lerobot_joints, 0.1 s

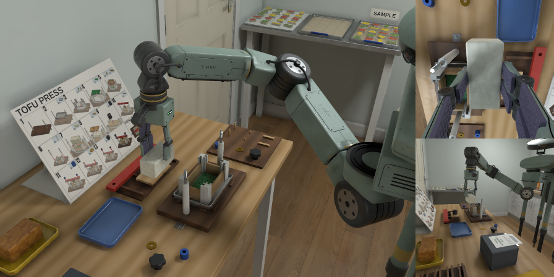R joints 42 115 -78 87 -65 102 -41, 739 57 199, 0 0 -100, 100 3 0, 45. Torso joints 600. Base. Camera 235 795 802, 37 -76 -54, -89 -45 1
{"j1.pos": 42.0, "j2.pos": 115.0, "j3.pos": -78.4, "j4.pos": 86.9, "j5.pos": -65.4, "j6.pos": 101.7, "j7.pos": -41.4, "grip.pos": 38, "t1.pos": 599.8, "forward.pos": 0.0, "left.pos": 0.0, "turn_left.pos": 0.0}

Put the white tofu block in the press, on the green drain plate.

{"j1.pos": 50.1, "j2.pos": 116.3, "j3.pos": -73.5, "j4.pos": 91.4, "j5.pos": -62.7, "j6.pos": 104.0, "j7.pos": -42.5, "grip.pos": 37, "t1.pos": 599.8, "forward.pos": 0.2, "left.pos": 0.2, "turn_left.pos": 0.0}
